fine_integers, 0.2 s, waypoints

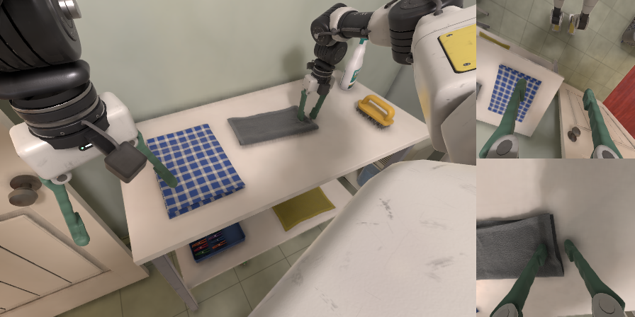R 536 -742 868, 3 7 -100, -41 -91 -8, 39. L 429 -55 1118, 0 0 -100, 0 100 0, 124. Camera 184 -53 1417, 49 -46 -74, -68 -73 0
53559,-74243,86843,-29977,6519,-289,3945,42884,-5526,111766,-7,-31411,15,12400

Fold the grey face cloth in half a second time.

53751,-73892,86443,-29975,6507,-226,2448,42978,-5608,111768,2,-31406,4,12400
